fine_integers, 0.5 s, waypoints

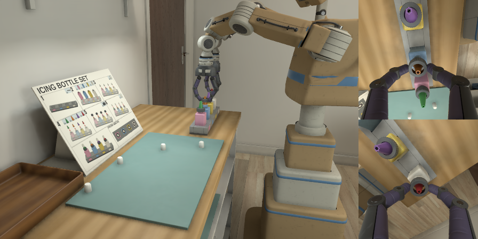R 462 -92 130, 0 0 -100, 73 -68 0, 30, tips 0 -22 146, 0 25 146. L 465 83 129, 0 0 -100, -99 10 0, 29, tips 0 23 146, 0 -23 146. Base. Camera 248 1306 425, 25 -92 -30, -96 -26 0
46196,-9176,12982,-28777,-12595,-27,2963,0,-2156,14593,0,2467,14606,46468,8276,12915,21029,-23335,-71,2916,0,2252,14596,0,-2324,14647,0,0,0

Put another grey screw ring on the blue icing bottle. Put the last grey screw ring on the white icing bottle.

46152,-9120,11635,-28768,-12598,-22,1516,0,-1477,14399,0,1409,14333,46411,8265,11585,21031,-23338,-61,1443,0,1482,14384,0,-1151,14335,0,-9,-1
